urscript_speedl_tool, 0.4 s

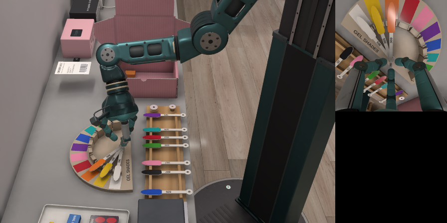R -110 834 889, 0 100 0, -37 0 93, 22, tips 0 -20 152, 17 10 153, -16 9 152. Base. Camera 897, 2 64 77, 100 -3 0

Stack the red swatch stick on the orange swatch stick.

speedl(in_tool([-0.056, -0.001, -0.159, -0.04, 0.45, 0.46]), a=5)
rq_move(216)
set_thumb([0.000, 0.000, 0.000])
set_index([0.000, 0.000, 0.000])
set_middle([-0.004, 0.001, 0.000])
set_base([0.000, 0.000, 0.000])
